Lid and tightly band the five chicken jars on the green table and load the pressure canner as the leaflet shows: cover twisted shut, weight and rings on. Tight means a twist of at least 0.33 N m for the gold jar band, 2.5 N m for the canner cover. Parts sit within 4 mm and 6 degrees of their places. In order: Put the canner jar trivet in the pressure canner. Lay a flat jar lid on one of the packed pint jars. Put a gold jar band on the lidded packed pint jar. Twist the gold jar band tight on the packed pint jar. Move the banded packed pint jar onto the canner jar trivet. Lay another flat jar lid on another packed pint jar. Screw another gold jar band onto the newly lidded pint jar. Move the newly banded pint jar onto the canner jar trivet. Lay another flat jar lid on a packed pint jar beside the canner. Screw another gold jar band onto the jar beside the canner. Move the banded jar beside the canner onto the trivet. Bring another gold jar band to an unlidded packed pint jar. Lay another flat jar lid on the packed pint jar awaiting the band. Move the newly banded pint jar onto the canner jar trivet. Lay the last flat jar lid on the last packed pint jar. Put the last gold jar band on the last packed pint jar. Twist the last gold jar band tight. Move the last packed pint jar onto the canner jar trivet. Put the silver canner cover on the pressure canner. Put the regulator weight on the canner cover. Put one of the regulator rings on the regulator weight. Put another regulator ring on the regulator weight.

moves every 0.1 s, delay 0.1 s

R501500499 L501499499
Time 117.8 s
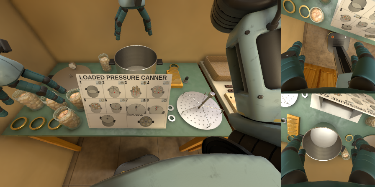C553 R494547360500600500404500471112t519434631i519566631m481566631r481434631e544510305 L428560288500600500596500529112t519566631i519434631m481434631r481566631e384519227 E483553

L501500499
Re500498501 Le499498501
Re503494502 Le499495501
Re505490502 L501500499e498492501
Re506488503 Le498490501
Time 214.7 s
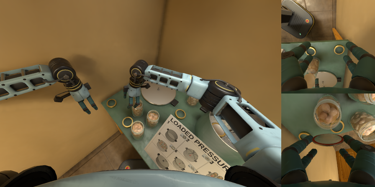C553 R486627330465593487536500407065t519460631i519540631m481536631r481464631e573578297 L434616319501600500439500580077t519547631i519453631m481454631r481547631e380549266 E500553

R515505505486500535500
R515506505487501535500
R515508505488501533500
R513510504491501526500
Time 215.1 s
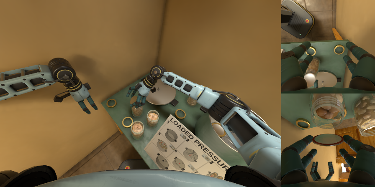C553 R491628332428564472536500407065t519460631i519540631m481536631r481464631e581589289 L434616319501600500439500580077t519547631i519453631m481454631r481547631e380549266 E500553

R511512502494501518500
R508512501
R506512501498500504500
R504511501
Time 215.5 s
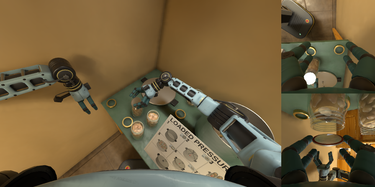C553 R494632333419550470535500406065t519460631i519540631m481536631r481464631e580593286 L434616319501600500439500580077t519547631i519453631m481454631r481547631e380549266 E500553

R503510500
R503508499
R502506499t500502500i500497500
R502504499t500501500i500499500
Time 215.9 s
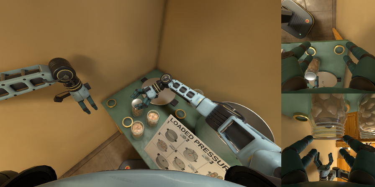C553 R494635333419550469535500406065t519459631i519540631m481536631r481464631e579594286 L434616319501600500439500580077t519547631i519453631m481454631r481547631e380549266 E500553

Rt500499500i500501500m500501500r500499500
Rt500497500i500503500m500504500r500496500
Rt500495500i500505500m500506500r500494500
Rt500494500i500506500m500509500r500491500
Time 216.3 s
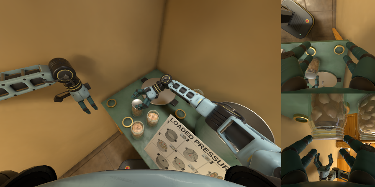C553 R495636333419550469535500406069t518457631i519542631m481538631r481462631e579594286 L434616319501600500439500580077t519547631i519453631m481454631r481547631e380549266 E500553

Rt500497500i500503500
Rm500505500r500495500
R500498499501500499500t500501500
R499494498503500493500
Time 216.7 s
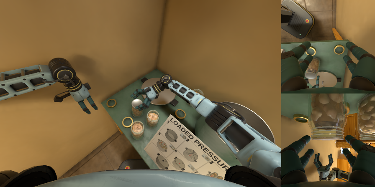C553 R495636333419550469535500406077t518453631i519546631m481545631r481455631e579594286 L434616319501600500439500580077t519547631i519453631m481454631r481547631e380549266 E500553

R498489498506500486500
R496485497510500475500
R494484496513500467500
R492485495515500462500
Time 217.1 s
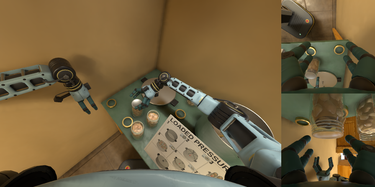C553 R494633333431567474535500406076t518454631i519546631m481546631r481454631e581587290 L433616319500600500439500580077t519547631i519453631m481454631r481547631e380549266 E500553

R492487496515500460500
R493488497516500459500
R494489497516500460500
R495491498514500466500
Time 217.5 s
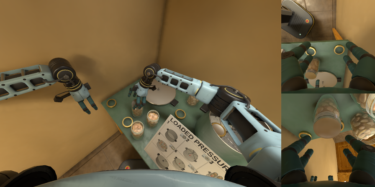C553 R492630332470595488535500406076t518454631i519546631m481546631r481454631e571574299 L434616319500600500439500580077t519547631i519453631m481454631r481547631e380549266 E500553

R497493498511500473500
R499496498506500483500
hold
hold
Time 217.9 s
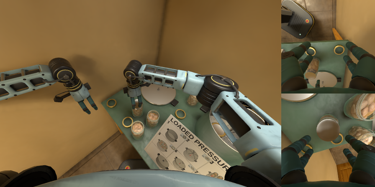C553 R491628332499600500535500406076t518454631i519546631m481546631r481454631e562569301 L434616319501600500439500580077t519547631i519453631m481454631r481547631e380549266 E500553

R501499499
hold
hold
R507495499 L502503504500494500500
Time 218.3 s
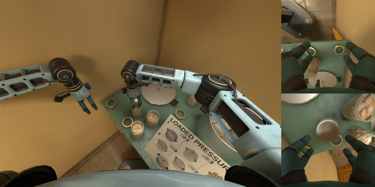C553 R491628332500600500535500406076t518454631i519546631m481546631r481454631e561568301 L434616319500600500439500580077t519547631i519453631m481454631r481547631e380549266 E500553

R515489499 L505508510500487500500
R529481499 L509517521500476500500e513498523
R542475500t500498500i500502500m500502500r500498500 L513526531500465501500
R555473500 L515536539500457501500
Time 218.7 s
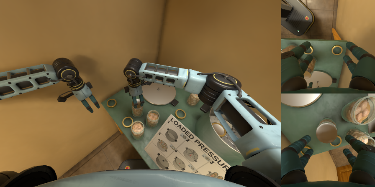C553 R497623332500600500535500406076t518454631i519546631m481546631r481454631e570566301 L436620324501600499426501567077t519547631i519453631m481454631r481547631e384548273 E500553

R563474500t500499500 L516543543501452500500
R565482499 L516550544501450500500
R562489499 L516555542501451500500
R549495499 L515556539502454500500
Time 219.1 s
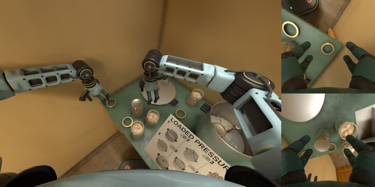C553 R517615332500600501535501406079t518453631i519547631m481547631r481453631e588563296 L440634339500600498401500517077t519547631i519453631m481454631r481547631e395554286 E500553

R536499499 L514554535502459500500
R520500499 L510543528502468500500
L507531519502478500500
L503517510502488500500
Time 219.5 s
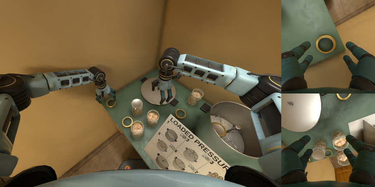C553 R529615332500600500535500406079t518453631i519547631m481547631r481453631e594562292 L445653351500600498405500469077t519547631i519453631m481454631r481547631e407563294 E500553

hold
hold
hold
hold
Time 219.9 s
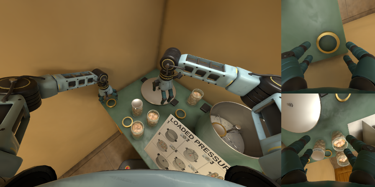C553 R529615332500600500535500406079t518453631i519547631m481547631r481453631e595562293 L445655352500600500406500465077t519547631i519453631m481454631r481547631e409564295 E500553

L500507499
L500516499
L500527499
L500532499i500501500m500502500r500499500
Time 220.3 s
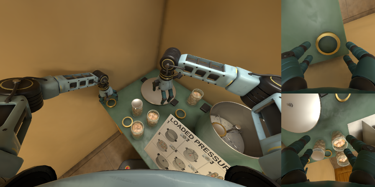C553 R529615332500600500535500406079t518453631i519547631m481547631r481453631e594562293 L445661352500600499406500465077t519547631i519453631m481454631r481547631e410567295 E500553

L500529498t500496500i500507500m500508500r500493500
L500520498t499500500i500501500m500501500r500499500
L501510498t500495500i500508500m500507500r500493500
Lt500499500i500498500m500497500r500502500
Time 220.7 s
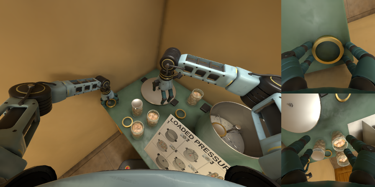C553 R529615332500600500535500406079t518453631i519547631m481547631r481453631e594562292 L445668352500600500406500465069t519544631i519458631m481458631r481542631e414572295 E500553

L500500499t500499500
Lt500495500i500505500m500505500r500495500
Lt500495500i500505500m500505500r500495500
hold
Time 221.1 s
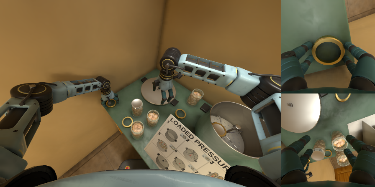C553 R529615332500600500535500406079t518453631i519547631m481547631r481453631e594562292 L445668352500600500406500465065t519541631i519459631m481460631r481541631e414572295 E500553

Lt500499500i500501500m500501500r500499500
Lt500490499i500516498m500516498r500484498
Lt500480497i500531494m500531494r500469494
Lt500473494i500541488m500540488r500460488
Li500539489r500461489
Lt500477496i500537490m500536490r500463490
Lt500479496i500535491m500534491r500466491
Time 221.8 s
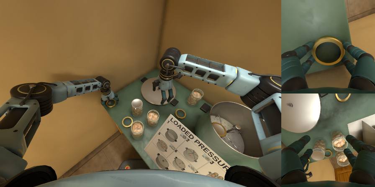C553 R529615332500600500535500406079t518453631i519547631m481547631r481453631e594562292 L445668352500600500406500465060t519538631i519461631m481462631r481539631e414572295 E500553

Lt499480496i500533492m500532492r500468492
Lt499481497i500531493m500531493r500469493
Lt499482497i500530493m500530493r500470493
R504498499500497500500 L500495498m500529494r500471494
R511496498501492500500 L499488497i500529494
R523491498501482500500 L498474493
R537486497500471500500 L497458487e477472494
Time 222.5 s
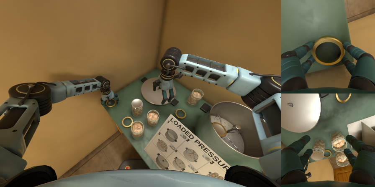C553 R531614332500600500540500409079t518453631i519547631m481547631r481453631e597562291 L445666352500600500406500465060t519538631i519461631m481462631r481539631e411570295 E500553

R549485496500461500500 L494445480e469464489
R558487495500454500500 L492436474
R563494495500454500500 L491432470
R566502495499457500500 L490431468
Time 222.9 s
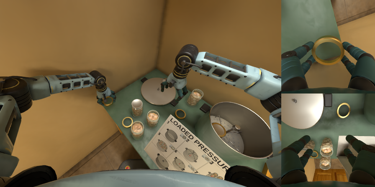C553 R548610331500600501577501436079t518453631i519547631m481547631r481453631e609559281 L443648346500600501406501465060t519538631i519461631m481462631r481539631e399557289 E500553

R566509495500467499500 L489431467
R565515496500478499500 L489431467
R556516496500488499500 L489431467
R542514496 L489432466
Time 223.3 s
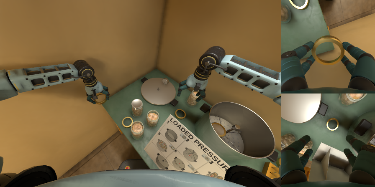C553 R573614330500600500595500470079t518453631i519547631m481547631r481453631e619559268 L438621334501600501406501465060t519538631i519461631m481462631r481539631e387549278 E500553

R526509498 L489434466
R512504498 L489438467e485484472
R504501499 L490447471
L492461477
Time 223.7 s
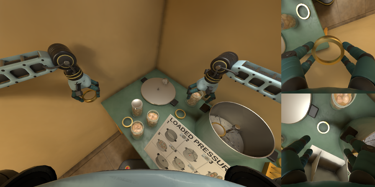C553 R579617329500600500596500472079t518453631i519547631m481547631r481453631e621559265 L435600323501600501406501465060t519538631i519461631m481462631r481539631e381544267 E500553

L495475485
hold
hold
hold
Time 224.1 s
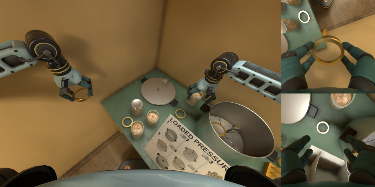C553 R579617329500600500596500471079t518453631i519547631m481547631r481453631e621559265 L434594319501600500406501465060t519538631i519461631m481462631r481539631e380543265 E500553

hold
B499498497
B496493487
B491486474
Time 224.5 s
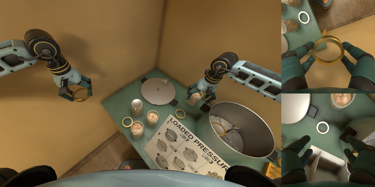C553 R580617329501600500596499471079t518453631i519547631m481547631r481453631e622559264 L434594319501600500406501465060t519538631i519461631m481462631r481539631e381543264 E500553

B486480460
B482474449
B479468439
B476465432
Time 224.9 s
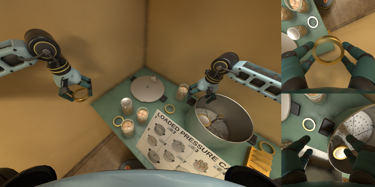C553 R580617329500600500596500471079t518453631i519547631m481547631r481453631e625559260 L434594319501600500406500465060t519538631i519461631m481462631r481539631e384543266 E500553

B474463428
B474463426
B474464427
B476466432
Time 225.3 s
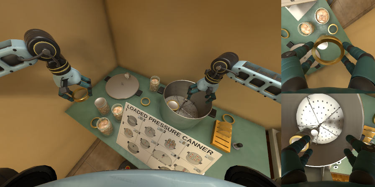C553 R579617329500600500596500471079t518453631i519547631m481547631r481453631e620559264 L433594319500600500406500465060t519538631i519461631m481462631r481539631e379543264 E500553

B478468439
B482473448
B486479460
B491486473
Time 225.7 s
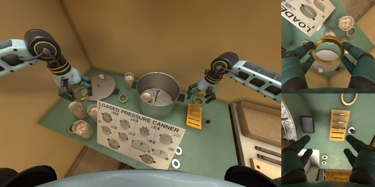C552 R579617330500600500596500471079t518453631i519547631m481547631r481453631e619559265 L433593319500600500406500465060t519538631i519461631m481462631r481539631e378543265 E500553

B496493486
hold
L497500500
hold
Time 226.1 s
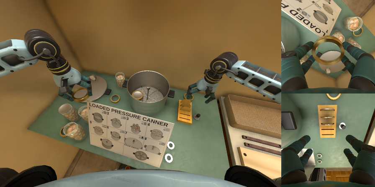C553 R579617330500600500596500471079t518453631i519547631m481547631r481453631e620559265 L433594320500600500406500465060t519538631i519461631m481462631r481539631e379543265 E500553

hold
hold
hold
hold
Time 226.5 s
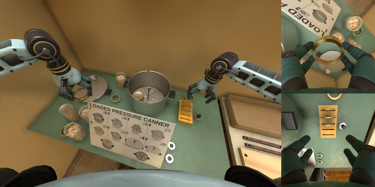C553 R579617329500600500596500471079t518453631i519547631m481547631r481453631e620559265 L433593319500600500406500465060t519538631i519461631m481462631r481539631e379543265 E500553

Lt500482498i501530493m501529493r501471494
hold
hold
hold
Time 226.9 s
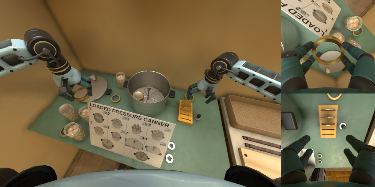C553 R579617329500600500596500471079t518453631i519547631m481547631r481453631e621559265 L433594319500600500406500465060t519538631i519461631m481462631r481539631e380543265 E500553

L491501500500497500500
L480503502500492500500
L463510504500486500500
L449519506500480500500
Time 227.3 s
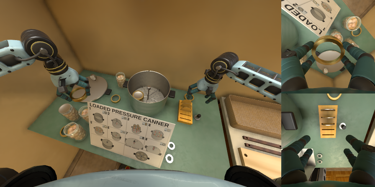C553 R579617329500600500596500471079t518453631i519547631m481547631r481453631e620559265 L428595320501600500409500458060t519538631i519461631m481462631r481539631e378544262 E500553

L440530506500477500500t499482497i501530493m501530493r501470493
L436538507500475501500
L437545507500475501500
L439550507500476501500
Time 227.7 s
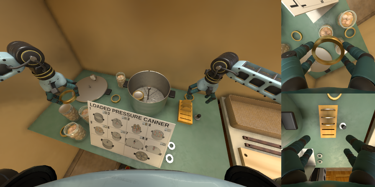C553 R580617329500600500596500471079t518453631i519547631m481547631r481453631e621559265 L407607323501600499425500434060t519538631i519462631m481462631r481539631e375550254 E500553

L444552506501478501500
L449550505501481501500
L460541503501485502500
L472529502501489501500
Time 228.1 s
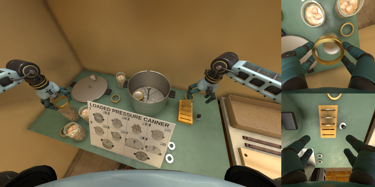C553 R580617329500600500596500471079t518453631i519547631m481547631r481453631e621559265 L388625326501600499444500417060t519538631i519462631m481462631r481539631e375553252 E500553

L485516501
L494507500501497501500
hold
hold
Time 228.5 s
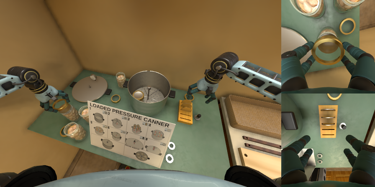C553 R579617329500600500596500471079t518453631i519547631m481547631r481453631e621559265 L385628326500600500447500415060t519538631i519462631m481462631r481539631e375554253 E500553

L501499499
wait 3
L501499499
hold
hold
L501504500
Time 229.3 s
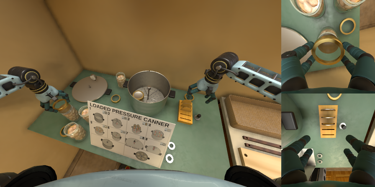C553 R579617329500600500596500471079t518453631i519547631m481547631r481453631e621559265 L385628326500600500447500415060t519538631i519462631m481462631r481539631e375554253 E500553

L501509500
L501517499
L500522499
L500522499e502500509
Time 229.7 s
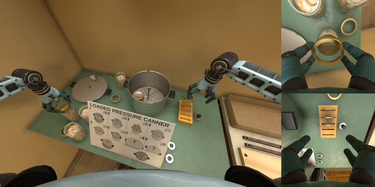C553 R579617329500600500596500471079t518453631i519547631m481547631r481453631e621559265 L385635326500600500447500415060t519538631i519462631m481462631r481539631e375554254 E500553

L500518499
L500512499
L501508499
hold
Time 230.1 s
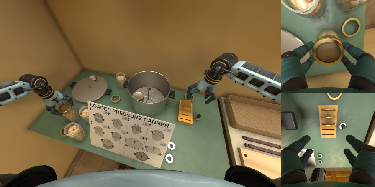C553 R579618329500600500596500471079t518453631i519547631m481547631r481453631e621559265 L385640326500600500447500415060t519538631i519462631m481462631r481539631e376555256 E500553

hold
hold
L501501499
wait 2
L501502499500511500500
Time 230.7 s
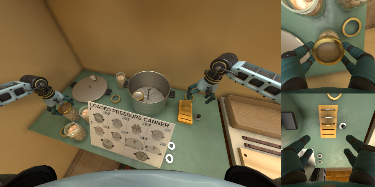C553 R579618329500600500596500471079t518453631i519547631m481547631r481453631e621559265 L385640327500600500447500415060t519538631i519462631m481462631r481539631e376555256 E500553

L501503498500524500500
L501503498500542500500
L501503498499556500500
L501503498499564500500i501530493m501530493r501470494
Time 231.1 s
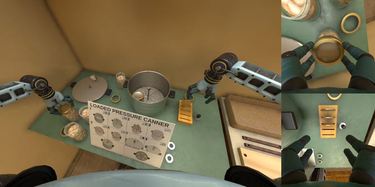C553 R579618330500600500596500471079t518453631i519547631m481547631r481453631e621559265 L385640327500600500418500443060t519538631i519462631m481462631r481539631e376555256 E500553

L501503498500567500500
L501503497500568500500
L500503497500569500500
Re500500502 L500503497500569501500e501498503
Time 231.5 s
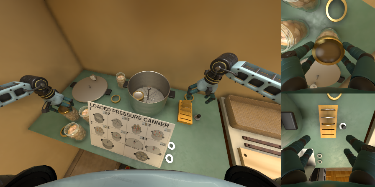C553 R579618329500600500596500471079t518453631i519547631m481547631r481453631e621559265 L385640326501600500402501520060t519538631i519462631m481462631r481539631e375556256 E500553

L499503497500569501500i501530493m501530493r501470493
L499503497500569500500
L499503497500568500500
L499503497500568500500
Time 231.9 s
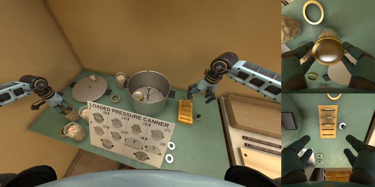C553 R579617329500600500596500471079t518453631i519547631m481547631r481453631e620558265 L385639326501600500439500579060t519538631i519462631m481462631r481539631e375555256 E500553

L499503497500568501500
L498503498500569501500
L498503498500569500500
L498503498500569500500e500499503
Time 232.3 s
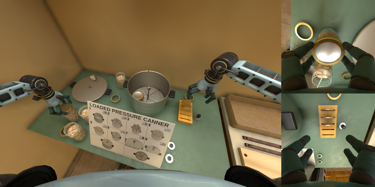C553 R579617329500600500596500471079t518453631i519547631m481547631r481453631e620558265 L385640326500600500516500599060t519538631i519462631m481462631r481539631e375555256 E500553

L498503498500568500500i501530493m501530493r501470493
L498503499501568500500i501530493m501530493r501470493
L498503499500568500500i501530493m501530493r501470493
L498503499500568500500i501530493m501530493r501470493
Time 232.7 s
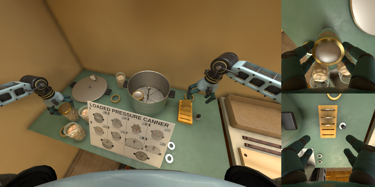C553 R579617329500600500596500471079t518453631i519547631m481547631r481453631e620558265 L385640326500600500582500557060t519538631i519462631m481462631r481539631e375555257 E500553

L498503499500569500500i501530493m501530493r501469493
L498503499500569500500i501530493m501530493r501470493
L498503499500569500500i501530493m501530493r501470493e500499503
L498503500500568499500i501530493m501530493r501470493
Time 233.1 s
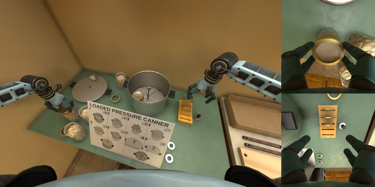C553 R579617330500600500596500471079t518453631i519547631m481547631r481453631e620558265 L385640326500600500595500469060t519538631i519462631m481462631r481539631e375555257 E500553

L499503500500568499500i501530493m501530493r501469493
L499503500500568500500i501530493m501529493r501470493
L499503499500567500500i501530493m501529493r501470493
L499503499500557500500i501530493m501529493r501470493
